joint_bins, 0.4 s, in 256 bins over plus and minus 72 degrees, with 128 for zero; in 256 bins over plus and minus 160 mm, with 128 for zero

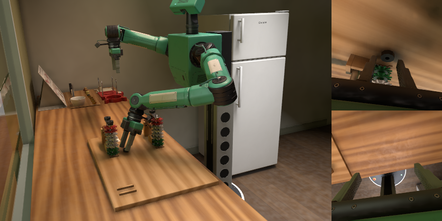R joints 107 32 -90 111 -73 94 -101, 493 -86 310, 0 0 -100, 0 -100 0, 110. L joints 55 70 -73 115 -132 69 67, 564 409 45, 42 14 -90, -28 96 1, 42. Torso joints 686. Base. Camera 768 1620 580, -30 -91 -30, -94 32 -4

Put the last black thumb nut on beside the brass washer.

128 128 128 128 128 128 128 255 127 128 128 127 127 127 129 97 128 128 128 128
